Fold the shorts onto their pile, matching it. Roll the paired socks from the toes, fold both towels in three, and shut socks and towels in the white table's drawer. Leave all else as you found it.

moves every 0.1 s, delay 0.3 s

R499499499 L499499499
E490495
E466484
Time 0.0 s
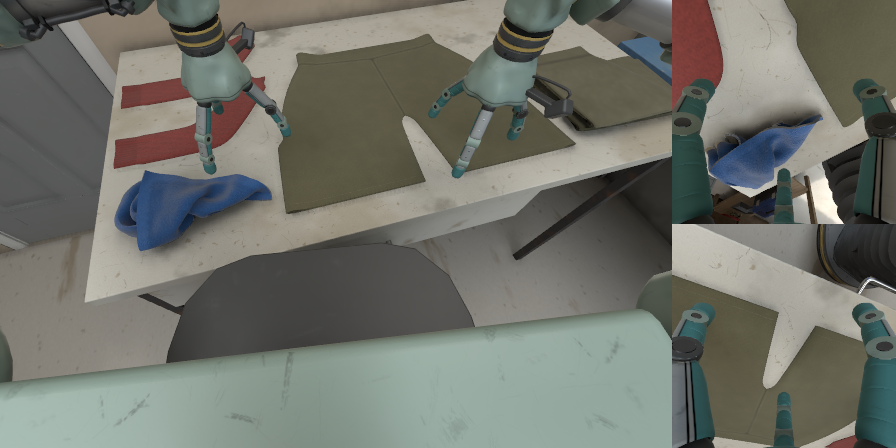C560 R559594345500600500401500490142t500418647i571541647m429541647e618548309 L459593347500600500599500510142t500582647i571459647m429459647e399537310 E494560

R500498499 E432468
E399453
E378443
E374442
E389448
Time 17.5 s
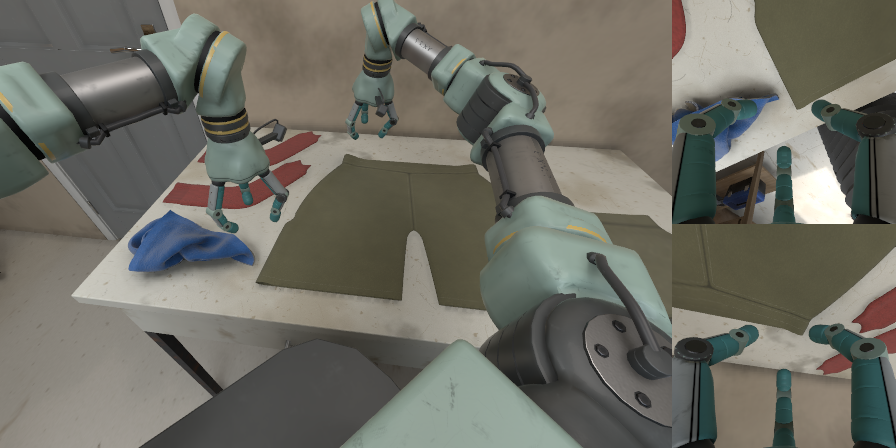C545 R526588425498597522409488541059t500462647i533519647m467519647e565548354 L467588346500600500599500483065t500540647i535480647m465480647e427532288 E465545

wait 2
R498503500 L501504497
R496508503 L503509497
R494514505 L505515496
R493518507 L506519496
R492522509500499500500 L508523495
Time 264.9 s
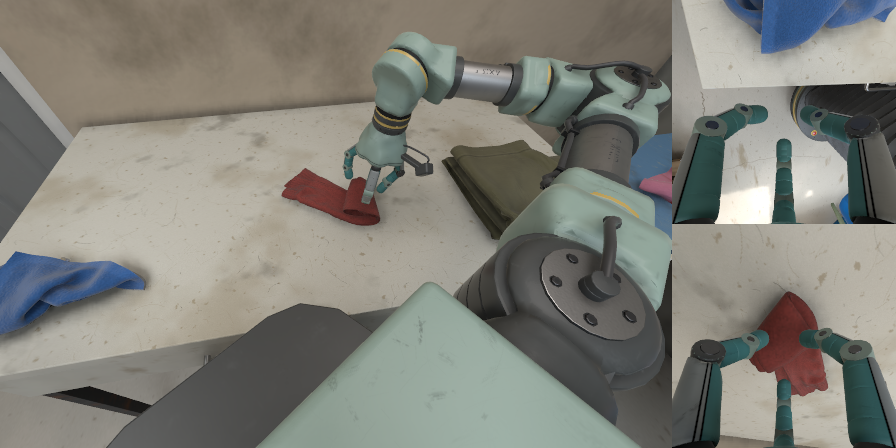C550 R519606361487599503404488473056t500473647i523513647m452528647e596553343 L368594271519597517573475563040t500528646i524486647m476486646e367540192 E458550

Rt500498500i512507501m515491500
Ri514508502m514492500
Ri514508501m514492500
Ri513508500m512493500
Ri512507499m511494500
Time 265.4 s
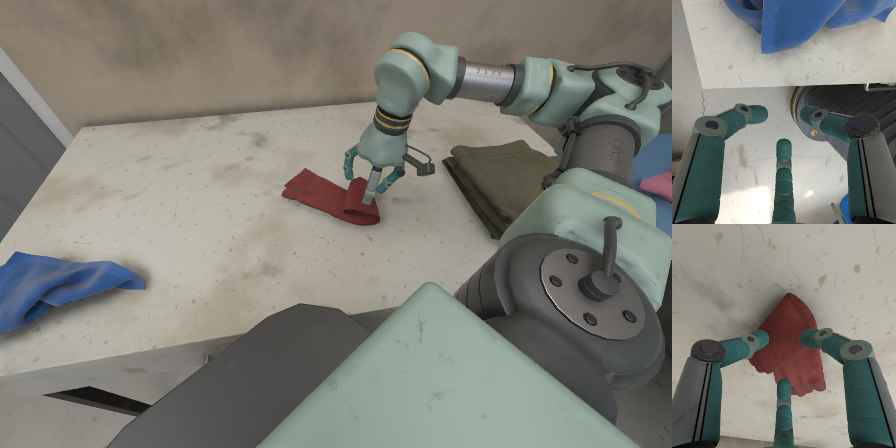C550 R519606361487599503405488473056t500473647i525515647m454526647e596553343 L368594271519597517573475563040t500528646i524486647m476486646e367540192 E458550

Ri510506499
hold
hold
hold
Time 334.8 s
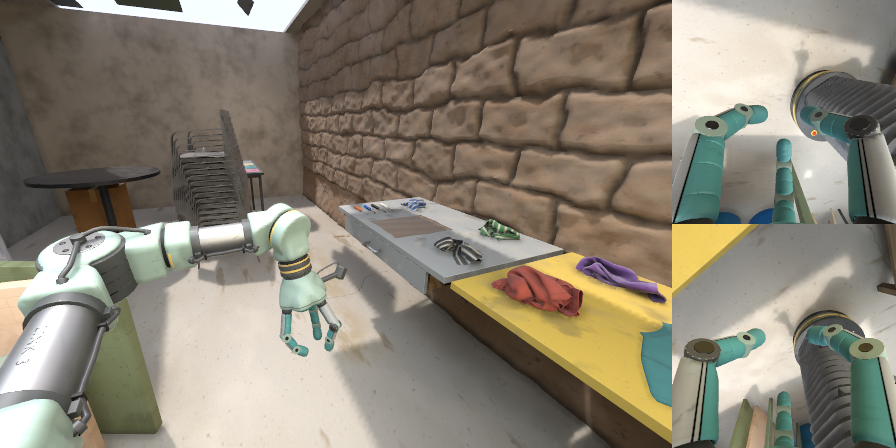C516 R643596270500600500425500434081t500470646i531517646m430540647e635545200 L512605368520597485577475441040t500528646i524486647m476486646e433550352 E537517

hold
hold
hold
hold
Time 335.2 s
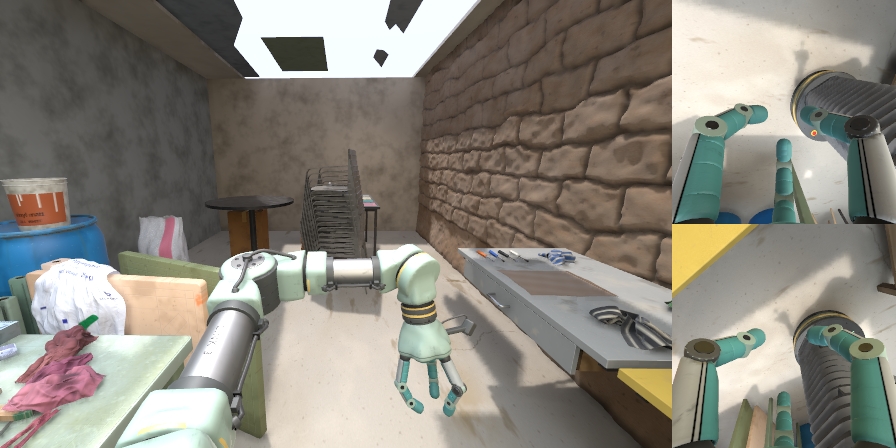C512 R649597232500600500410500456081t500470646i531517646m430540647e623547167 L547607361516597480559475423040t500528646i524486647m476486646e467552366 E552512

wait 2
B503501502
B507502505
B512504509
B517505513
B523507517
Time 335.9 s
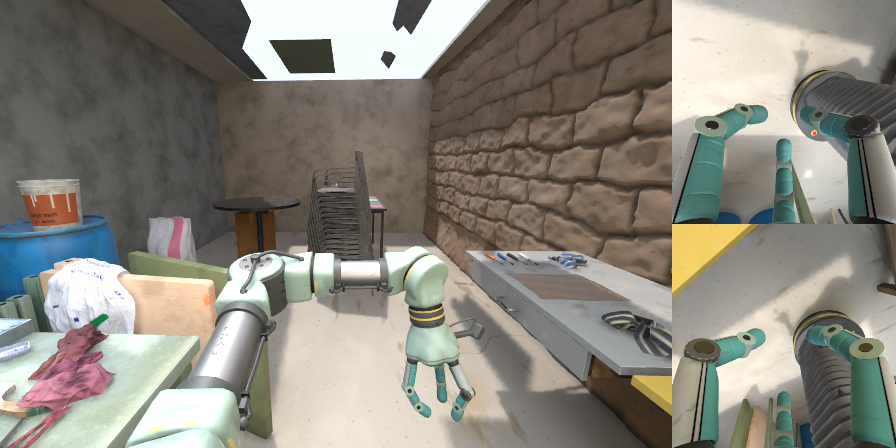C512 R649597231500600500410500457081t500470646i531517646m430540647e623547167 L548606361516597480558475423040t500528646i524486647m476486646e469552367 E552512

B528509521
B532511524
B536512528
B540513531
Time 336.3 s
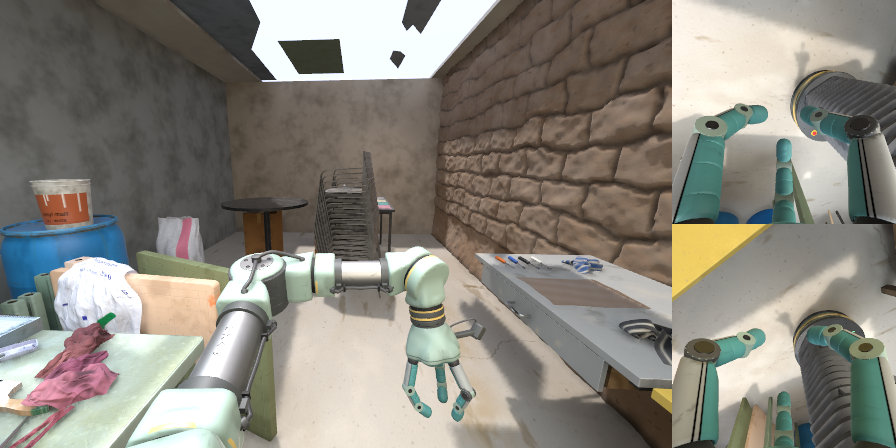C512 R649598231500600500410500456081t500470646i531517646m430540647e624547169 L548607361515597480558475423040t500528646i524486647m476486646e469552368 E552512

B544515534
B548516536
B551517539
B554518541
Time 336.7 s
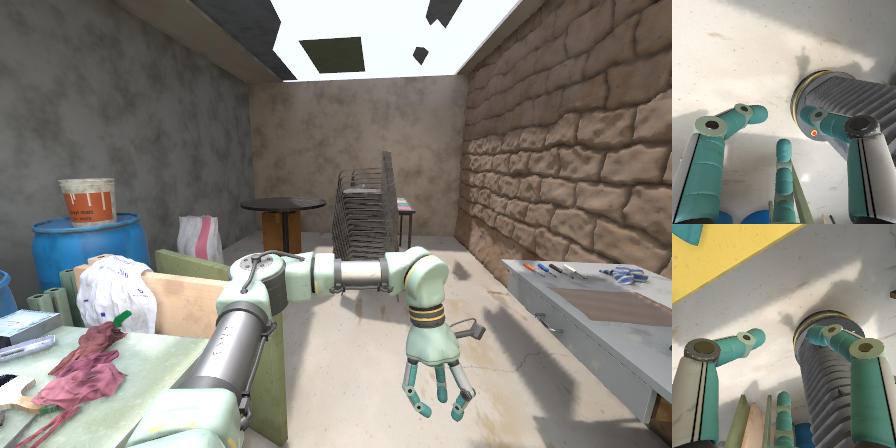C512 R649598231500600500410500457081t500470646i531517646m430540647e625547170 L548607361515597480558475423040t500528646i524486647m476486646e468552368 E552512

B556519543
B558520544
B560521546
B561521547
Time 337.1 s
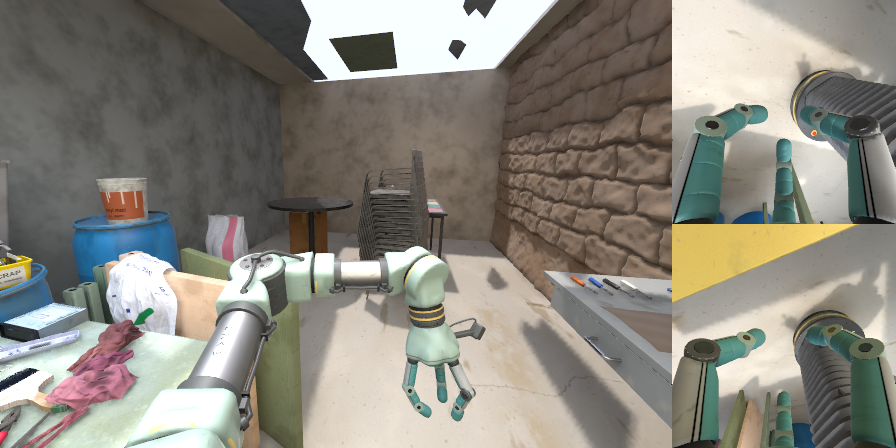C512 R649598231500600500410500456081t500470646i531517646m430540647e625547171 L548607361515597480558475423040t500528646i524486647m476486646e468552369 E552512

B561521547
B561522547
B561522547
B561521547
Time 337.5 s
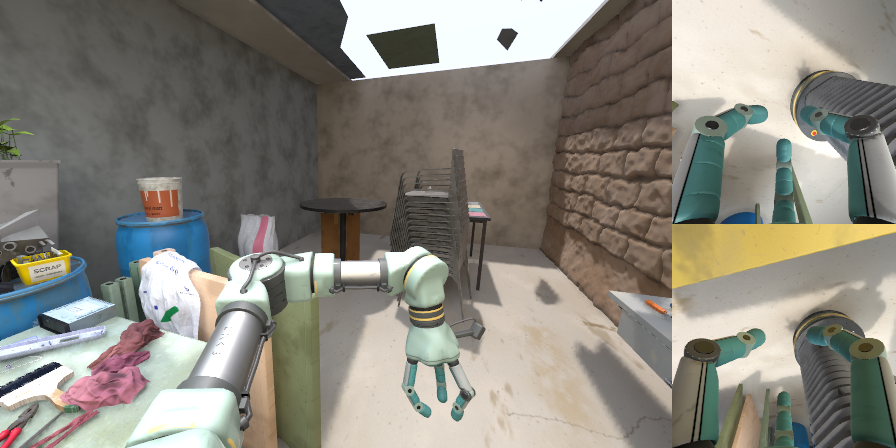C512 R649598231500600500410500457081t500470646i531517646m430540647e625547171 L548607360515597480558475423040t500528646i524486647m476486646e468552368 E552512

B560520546
B558520544
B556519542
B554519541
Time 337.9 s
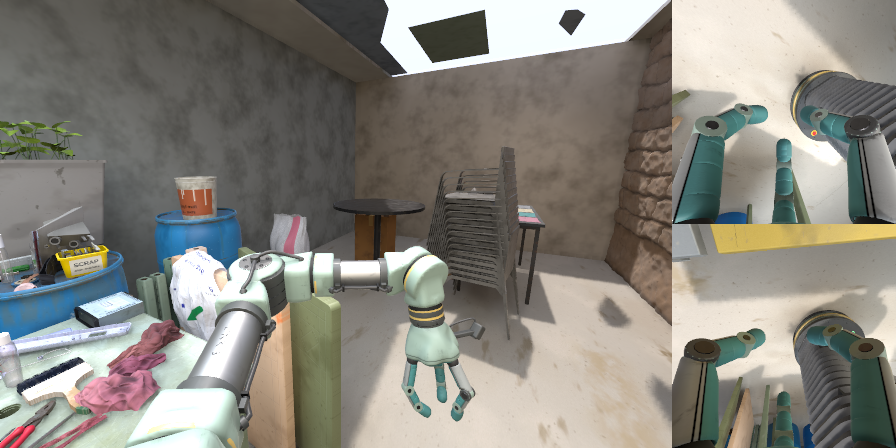C512 R649597231500600500410500457081t500470646i531517646m430540647e622547166 L548607360515597480558475423040t500528646i524486647m476486646e468552366 E552512

B551518539
B548516537
B544514534
B540513531
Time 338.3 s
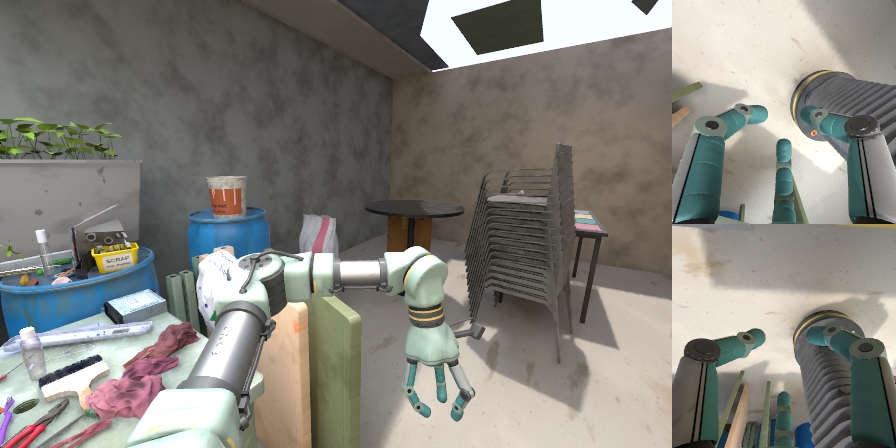C512 R649598231500600500410500456081t500470646i531517646m430540647e622547166 L548607360515597480558475423040t500528646i524486647m476486646e468552366 E552512

B536512528
B532511525
B528509521
B523507517
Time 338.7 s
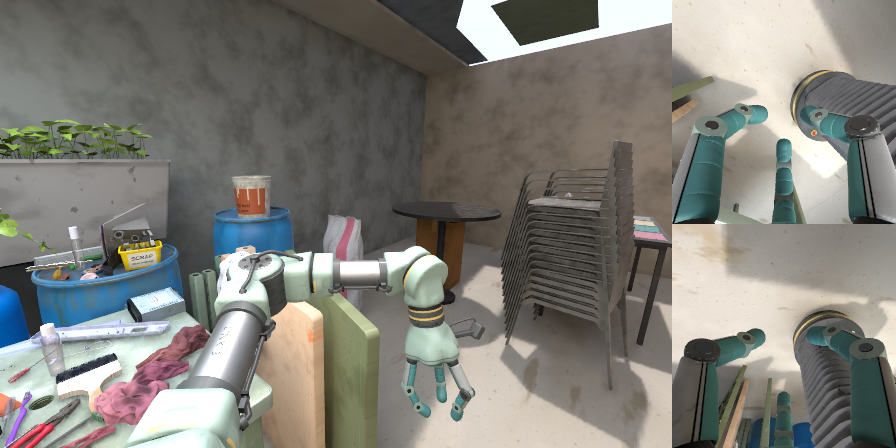C512 R648598231500600500410500456081t500470646i531517646m430540647e622547165 L547607360515597480558474423040t500528646i524486647m476486646e467552366 E552512

B518505513
B512504509
B507502505
hold
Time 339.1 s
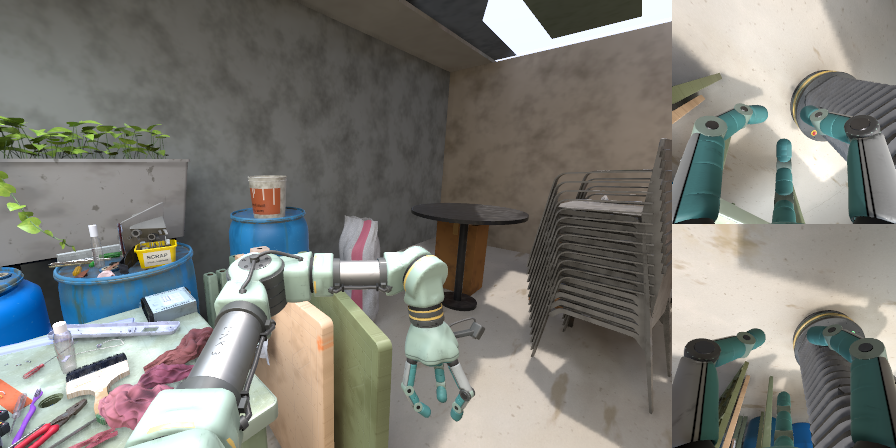C512 R649597231500600499410500456081t500470646i531517646m430540647e623547166 L548607360515597480558474423040t500528646i524486647m476486646e468552366 E552512

B503500501
B505500500
B508501500
B511501500
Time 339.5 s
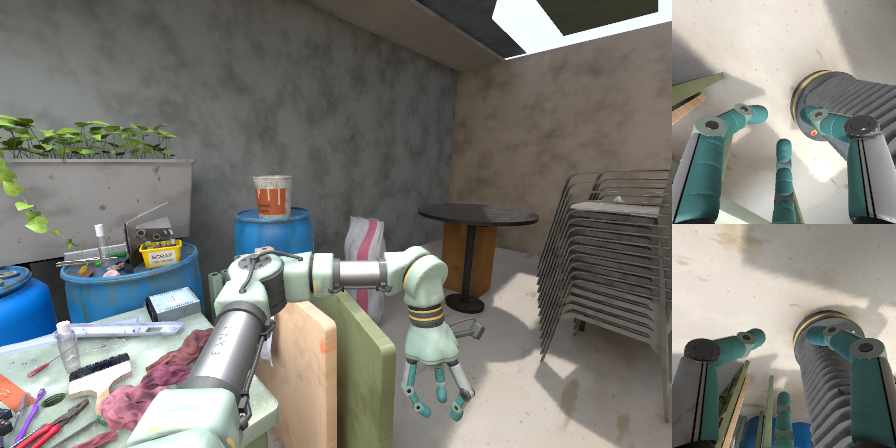C512 R649597231500600500410500456081t500470646i531517646m430540647e622547166 L548607360516597480558474423040t500528646i524486647m476486646e468552366 E552512

B514500500
B517500500
B520500501
L499498499 B523501501
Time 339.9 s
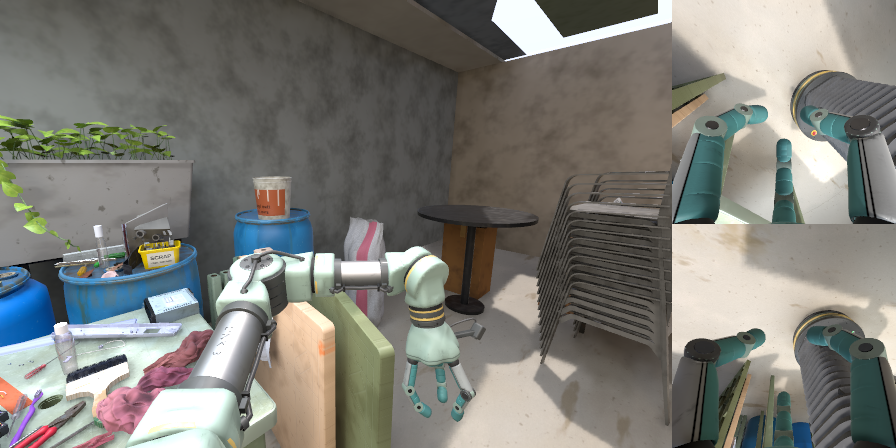C512 R649598231500600500410500456081t500470646i531517646m430540647e623547167 L548607360515597480558475423040t500528646i524486647m476486646e469552367 E552512

B526501501
B529501500
B532500500
B534501501
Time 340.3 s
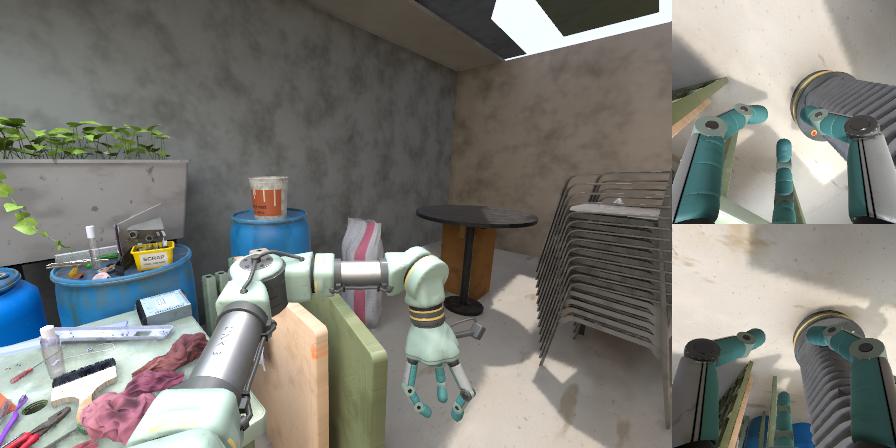C512 R649598231500600500410500457081t500470646i531517646m430540647e624547167 L548607361515597480558475423040t500528646i524486647m476486646e470552367 E552512

B537501501
B539501501
B542501501
B544501501
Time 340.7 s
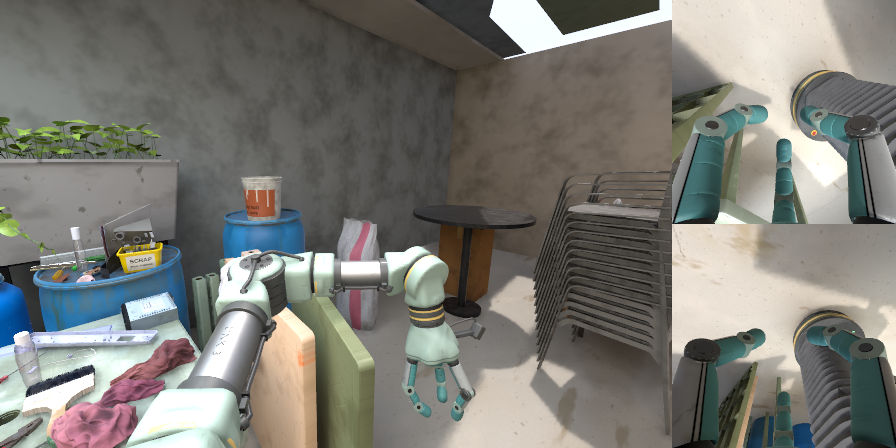C512 R649598231500600500410500456081t500470646i531517646m430540647e624547168 L548607361515597480558475423040t500528646i524486647m476486646e470552368 E552512

B546501501
B548501501
B551501501
B553501501
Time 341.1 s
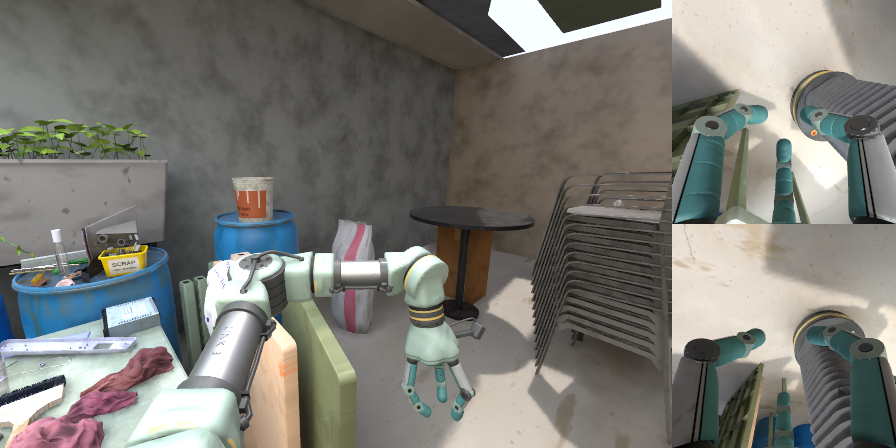C512 R649597231500600500410500457081t500470646i531517646m430540647e625547168 L548607360515597480558475423040t500528646i524486647m476486646e470552368 E552512

B554502501
B555502501
B557501501
B558501501
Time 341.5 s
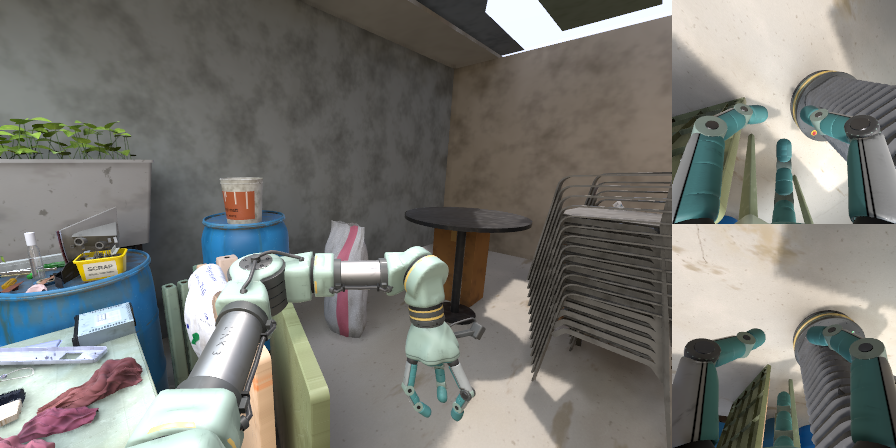C512 R649598231500600500410500457081t500470646i531517646m430540647e625547168 L548607360515597480558475423040t500528646i524486647m476486646e470552368 E552512

B560502501
B561502501
B562501502
B562501502
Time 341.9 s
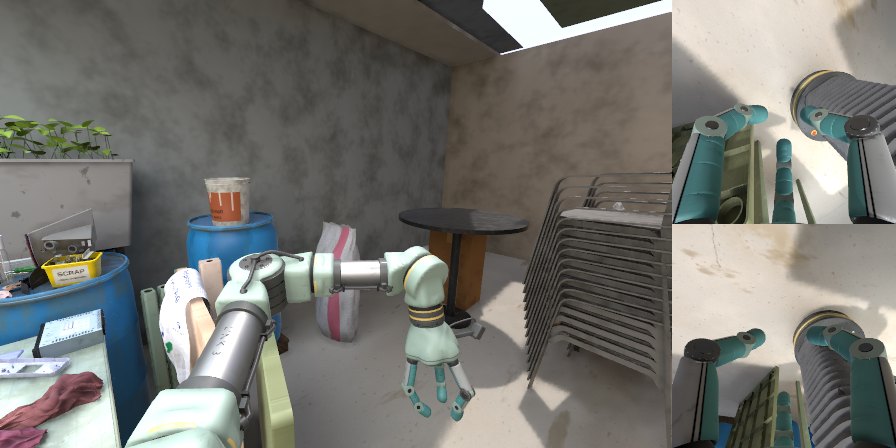C512 R649597231500600500410500457081t500470646i531517646m430540647e625547168 L548607360515597480558475423040t500528646i524486647m476486646e471552368 E552512

B563502501
B564502501
B564502501
B564501502
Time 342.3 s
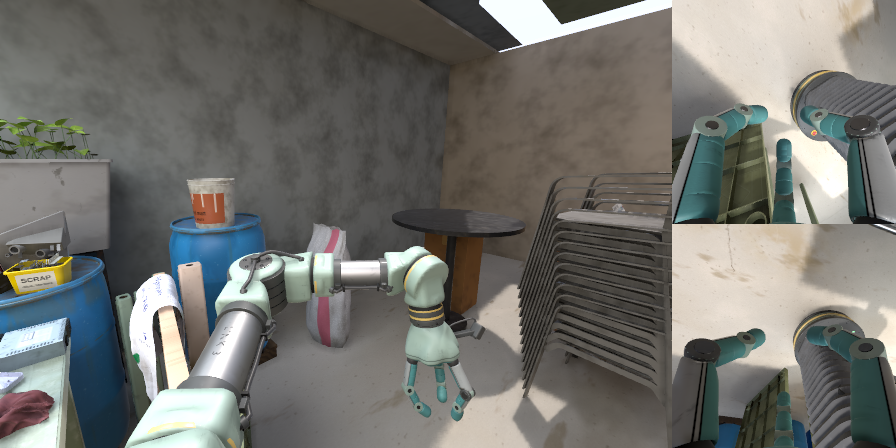C512 R649598231500600500410500456081t500470646i531517646m430540647e625547168 L548607360515597480558475423040t500528646i524486647m476486646e471552368 E552512

B565501502
B565502502
B564502501
B563502501
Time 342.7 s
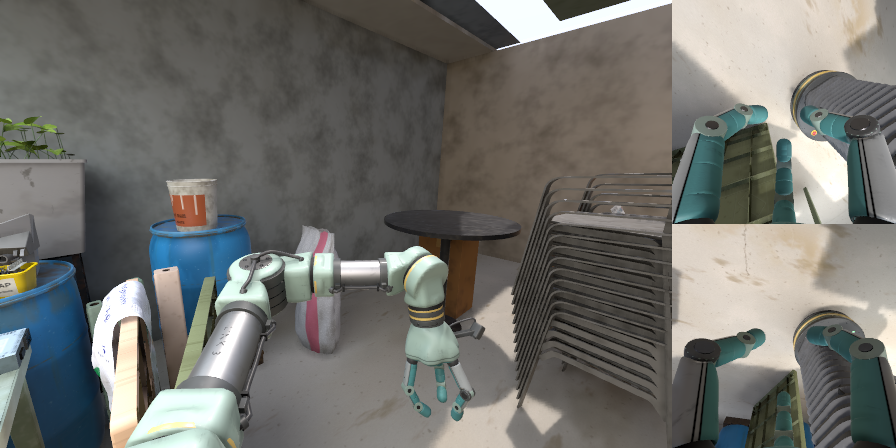C512 R649597231500600500410500456081t500470646i531517646m430540647e625547168 L548607360515597480558474423040t500528646i524486647m476486646e471552368 E552512

B563501501
B563501501
B562501501
B561502502
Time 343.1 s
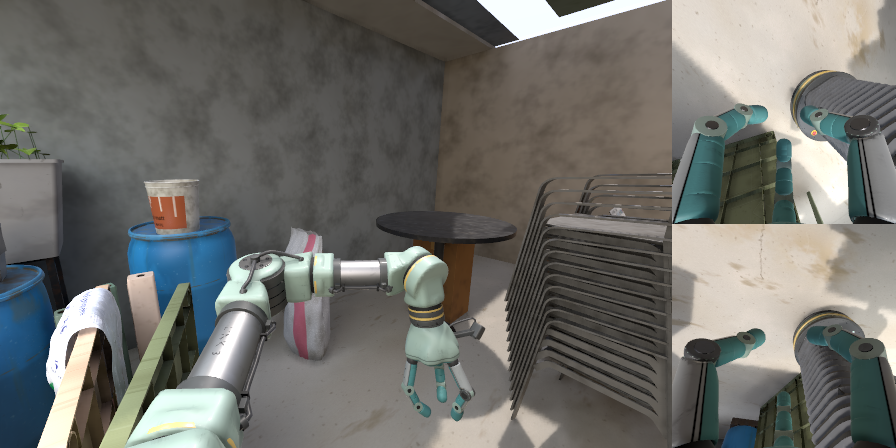C512 R649598231500600500410500456081t500470646i531517646m430540647e625547168 L548607360515597480558475423040t500528646i524486647m476486646e471552368 E552512

B560502502
B559502501
B557501501
B556501501
